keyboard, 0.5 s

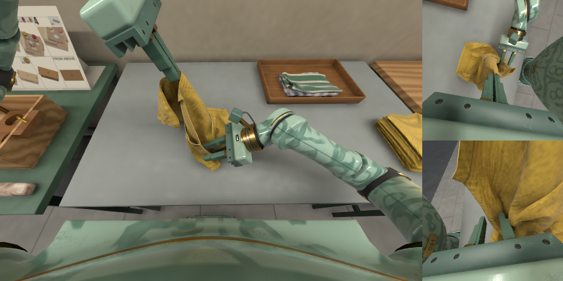R -10 376 176, -82 57 0, 0 0 100, 29. L -71 162 236, 34 94 4, 1 4 -100, 2. Base. Head 0 60. Camera 1272, 0 87 50, 100 0 0

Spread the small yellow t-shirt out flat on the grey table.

R> a1 f1 x10
